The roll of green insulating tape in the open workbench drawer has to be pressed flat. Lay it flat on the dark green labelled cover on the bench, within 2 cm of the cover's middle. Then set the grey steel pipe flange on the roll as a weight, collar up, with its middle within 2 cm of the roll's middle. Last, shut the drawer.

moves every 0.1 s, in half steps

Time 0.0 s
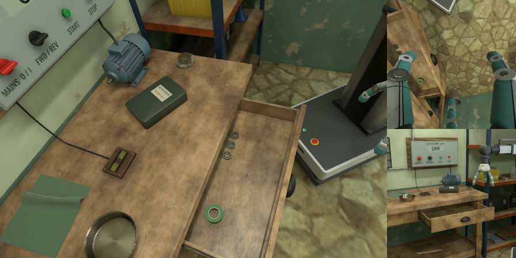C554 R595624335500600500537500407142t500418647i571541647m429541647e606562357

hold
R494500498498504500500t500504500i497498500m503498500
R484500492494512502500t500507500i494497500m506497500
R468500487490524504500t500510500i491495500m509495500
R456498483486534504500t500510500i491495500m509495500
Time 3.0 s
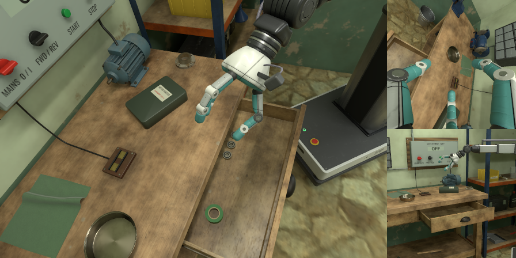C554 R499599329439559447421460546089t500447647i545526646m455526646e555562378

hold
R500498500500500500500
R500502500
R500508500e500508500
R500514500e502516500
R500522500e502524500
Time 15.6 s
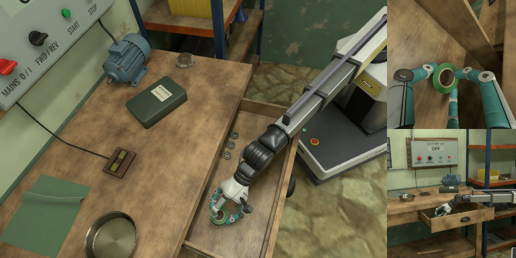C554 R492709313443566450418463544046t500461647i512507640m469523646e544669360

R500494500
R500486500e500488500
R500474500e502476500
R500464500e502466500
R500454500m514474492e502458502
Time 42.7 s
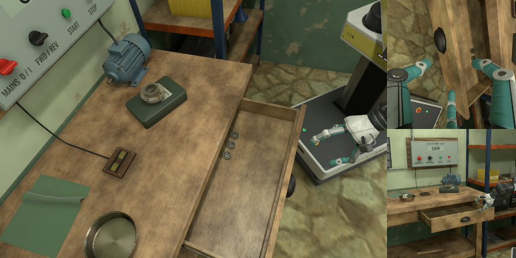C554 R579680353431572497461465585089t500447647i545526647m455526647e630636378

R500552500e500544500
R500552500e500544500
R500552500e500544500
R500552500e500544500
R500554500e498544500
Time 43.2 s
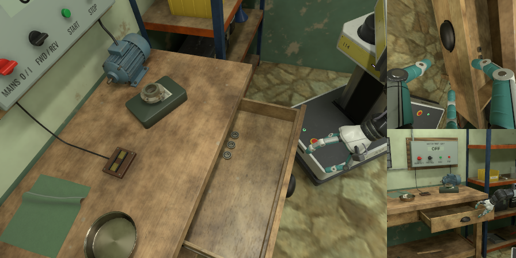C554 R579693353430572497461465585089t500447647i545526647m455526647e630648377

R500554500e498544500
R500552500e500544500
R500552502e500544500
R500552502e500544500
R500552500e500544500
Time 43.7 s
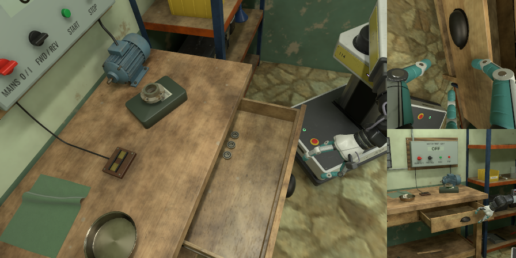C554 R579705353431572497461465585089t500447647i545526647m455526647e630661378

R500554500e498544498
R500552500e500544498
R500550500e500544500
R500550500e500544498
R500544500e502544500
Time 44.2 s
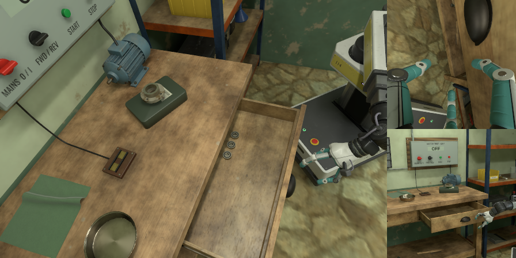C554 R579718353430572497461465585089t500447647i545526647m455526647e630673378

R500536500e504542500
R500526500e502530500
R500514500e500516500
hold
hold
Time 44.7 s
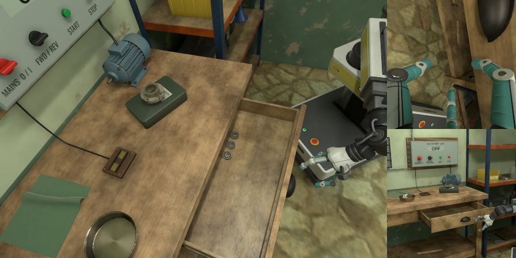C554 R579723353429570497462465585089t500447647i545526647m455526647e631680378

R498500500
R488500504
R476500511
R468500513
R466500515500502500500
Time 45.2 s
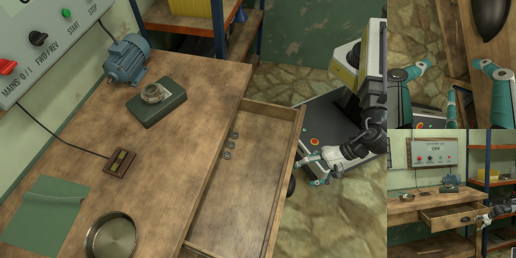C554 R574724355429571497462465585089t500447647i545526647m455526647e627680379

R458500517
R445500521500504500500
R425502530500506500500i505507501
R407502536500508498500i511511502
R397504541500508498500i514516502
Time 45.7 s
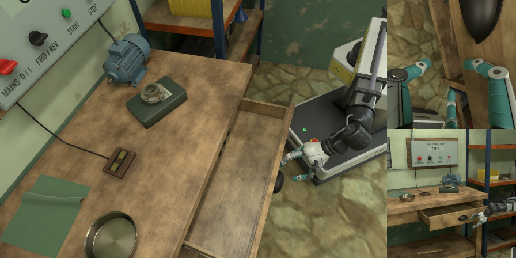C554 R558723361429570500465464587080t500447647i537513644m455526647e616680382

R397504541500508498500i516518502
R399502539500508498500i518521502
R401502539500508500500i519522501
R401500537500508500500i520524501
R401500537500510500500i522525500
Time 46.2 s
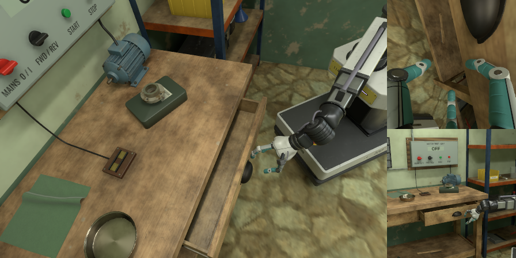C554 R534723371429571504469464588082t500447647i539517646m455526647e595680387

R401500539500510500500i522526499
R401500539500510500500i523527497
R411500536500510500500i521527496
R423500530498508500500i520525495
R441500524498506500500i519523495
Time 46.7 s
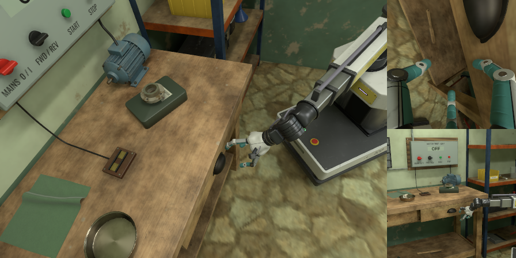C554 R514724379430571508475465590090t500447647i546529647m455526647e576680390

R453498521500506500500i518520495
R462498517i517517496
R468500515i516515496
R474500513i515514497
R480500511i513512497
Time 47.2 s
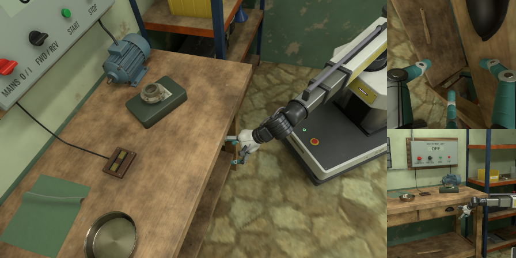C554 R506723382430571510477465591097t500448647i553537645m455526647e568680392

R484500506i506508498
R484500506i505506499
R486502506i504505500
R488504504i504504500
Ri503503501
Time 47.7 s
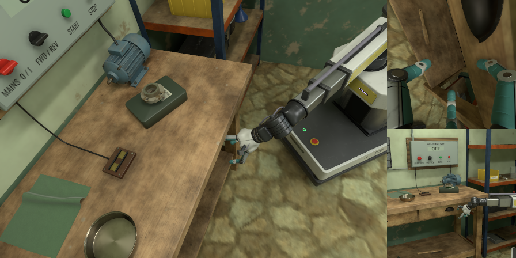C554 R505723383429569510477464590094t500448647i550534645m455526647e568680392

Ri503502501
R494506502i503501501
R508506496i503501501
R524506489i503500501
R547504479i500497501
